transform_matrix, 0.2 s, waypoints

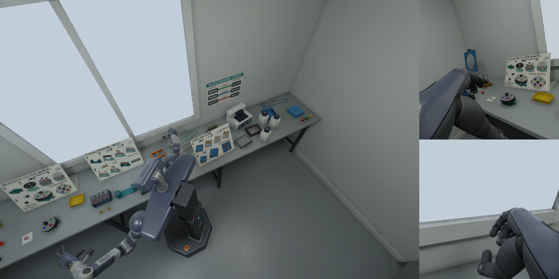R 376 -593 214, 65 -16 -74, 17 -92 34, 14, tips 17 27 107, 17 67 108, 6 44 74, -10 40 66, -21 39 60. L 439 471 323, 60 -34 -72, -80 -20 -57, 96, tips 15 12 123, 21 -106 124, 4 -106 125, -13 -107 122, -28 -104 102. Base. Camera -395 300 1580, 22 -56 -80, -94 -34 -1
right matrix: 0.739 0.172 0.652 0.376 0.352 -0.923 -0.156 -0.593 0.575 0.345 -0.742 0.214; gripper: 0.014; thumb: 0.017 0.027 0.107; index: 0.017 0.067 0.108; middle: 0.006 0.044 0.074; ring: -0.010 0.040 0.066; little: -0.021 0.039 0.060
left matrix: -0.052 -0.798 0.601 0.439 -0.919 -0.198 -0.342 0.471 0.392 -0.570 -0.723 0.323; gripper: 0.096; thumb: 0.015 0.012 0.123; index: 0.021 -0.106 0.124; middle: 0.004 -0.106 0.125; ring: -0.013 -0.107 0.122; little: -0.028 -0.104 0.102
base: 0.000 0.000 0.000

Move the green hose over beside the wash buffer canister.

right matrix: 0.814 -0.083 0.575 0.336 0.075 -0.966 -0.246 -0.674 0.576 0.244 -0.780 0.175; gripper: 0.013; middle: 0.006 0.044 0.075; ring: -0.010 0.040 0.067; little: -0.021 0.040 0.060
left matrix: -0.052 -0.798 0.601 0.440 -0.918 -0.198 -0.342 0.471 0.392 -0.569 -0.723 0.322
